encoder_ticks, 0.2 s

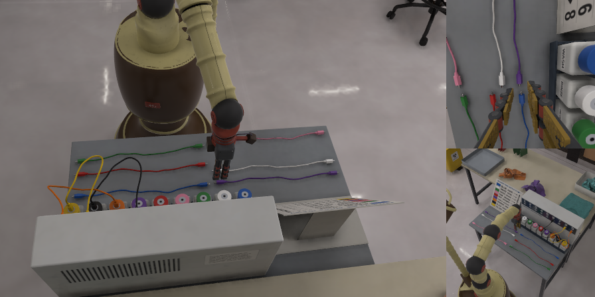R joints -29 3 68 51 0 57 105, 567 299 811, 1 0 -100, 97 24 1, 27. Torso joints 88. Base. Camera 1243 291 1904, -57 1 -82, -10 99 8
1716,2081,2820,2633,2044,2699,3248,27,88,0,0,2048

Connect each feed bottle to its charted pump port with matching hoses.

1717,2082,2822,2633,2047,2696,3246,27,88,0,0,2048
